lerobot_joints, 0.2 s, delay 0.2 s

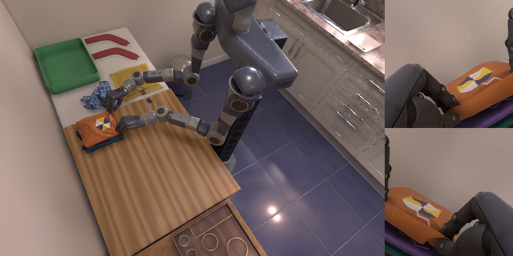R joints 10 11 4 71 81 -43 -81, 592 -158 872, 52 40 -75, 72 27 64, 2, tips 19 35 125, 22 52 126, 9 52 127, -12 47 121, -27 49 109. L joints -33 11 -8 71 -80 -38 97, 561 -34 873, 65 -12 -75, -76 -8 -64, 1, tips 14 -36 125, 22 -52 126, 5 -53 127, -13 -48 122, -28 -49 109. Torso joints 657. Base. Camera 513 694 1945, -25 -49 -84, -94 31 10
{"right_j1.pos": 9.8, "right_j2.pos": 10.8, "right_j3.pos": 3.8, "right_j4.pos": 70.5, "right_j5.pos": 80.6, "right_j6.pos": -42.5, "right_j7.pos": -80.8, "right_grip.pos": 2, "right_thumb_x.pos": 18.5, "right_thumb_y.pos": 34.9, "right_thumb_z.pos": 124.7, "right_index_x.pos": 21.5, "right_index_y.pos": 51.8, "right_index_z.pos": 126.1, "right_middle_x.pos": 8.9, "right_middle_y.pos": 51.6, "right_middle_z.pos": 127.3, "right_ring_x.pos": -12.3, "right_ring_y.pos": 47.1, "right_ring_z.pos": 121.3, "right_little_x.pos": -27.2, "right_little_y.pos": 49.0, "right_little_z.pos": 109.2, "left_j1.pos": -33.4, "left_j2.pos": 10.9, "left_j3.pos": -7.7, "left_j4.pos": 70.6, "left_j5.pos": -79.7, "left_j6.pos": -37.7, "left_j7.pos": 96.7, "left_grip.pos": 1, "left_thumb_x.pos": 13.9, "left_thumb_y.pos": -36.1, "left_thumb_z.pos": 124.6, "left_index_x.pos": 22.3, "left_index_y.pos": -51.9, "left_index_z.pos": 126.2, "left_middle_x.pos": 5.1, "left_middle_y.pos": -52.9, "left_middle_z.pos": 127.1, "left_ring_x.pos": -12.6, "left_ring_y.pos": -48.1, "left_ring_z.pos": 122.0, "left_little_x.pos": -27.9, "left_little_y.pos": -49.3, "left_little_z.pos": 109.1, "t1.pos": 657.2, "forward.pos": 0.0, "left.pos": 0.0, "turn_left.pos": 0.0}

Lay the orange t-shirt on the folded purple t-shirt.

{"right_j1.pos": 9.8, "right_j2.pos": 10.4, "right_j3.pos": 3.8, "right_j4.pos": 70.7, "right_j5.pos": 80.8, "right_j6.pos": -42.5, "right_j7.pos": -81.1, "right_grip.pos": 0, "right_thumb_x.pos": 19.0, "right_thumb_y.pos": 69.0, "right_thumb_z.pos": 108.7, "right_index_x.pos": 18.6, "right_index_y.pos": 29.3, "right_index_z.pos": 115.7, "right_middle_x.pos": 4.6, "right_middle_y.pos": 39.3, "right_middle_z.pos": 120.2, "right_ring_x.pos": -12.3, "right_ring_y.pos": 47.2, "right_ring_z.pos": 121.4, "right_little_x.pos": -27.6, "right_little_y.pos": 49.2, "right_little_z.pos": 109.2, "left_j1.pos": -33.5, "left_j2.pos": 10.5, "left_j3.pos": -7.8, "left_j4.pos": 70.7, "left_j5.pos": -80.1, "left_j6.pos": -37.8, "left_j7.pos": 97.2, "left_grip.pos": 0, "left_thumb_x.pos": 19.6, "left_thumb_y.pos": -70.3, "left_thumb_z.pos": 107.9, "left_index_x.pos": 18.4, "left_index_y.pos": -30.7, "left_index_z.pos": 116.4, "left_middle_x.pos": 5.2, "left_middle_y.pos": -40.0, "left_middle_z.pos": 120.1, "left_ring_x.pos": -12.4, "left_ring_y.pos": -48.0, "left_ring_z.pos": 121.6, "left_little_x.pos": -27.7, "left_little_y.pos": -50.0, "left_little_z.pos": 109.1, "t1.pos": 657.2, "forward.pos": -0.1, "left.pos": 0.0, "turn_left.pos": 0.0}
